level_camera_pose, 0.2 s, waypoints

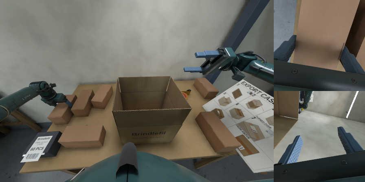R 225 157 354, -100 0 -4, 1 -91 -42, 76. L -534 515 430, -2 98 19, 100 0 7, 89. Base. Head -4 41. Camera 600, 0 66 75, 100 0 0
R556539339400500496501409458076 L367629358498598519600500507089 B500500500 E500500

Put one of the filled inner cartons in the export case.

L367629358498598519600500507076
